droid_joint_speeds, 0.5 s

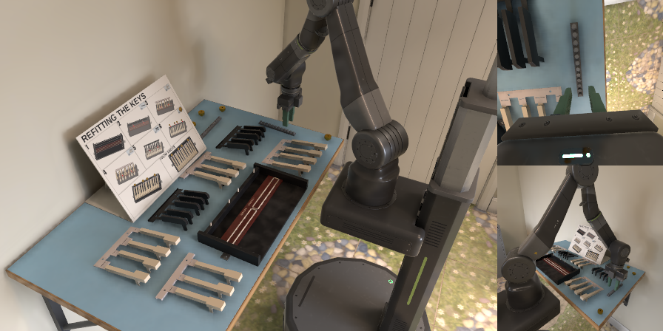R joints 25 42 98 0 40 -21, 437 -248 55, 0 0 -100, -6 -100 0, 32. Torso joints 456. Base. Camera -75 1109 1004, 35 -70 -63, -89 -45 1

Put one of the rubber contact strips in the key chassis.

[-0.02, 0.06, -0.05, 0.00, -0.01, 0.02, 0.71, 0.000, 0.000, 0.000, 0.000]
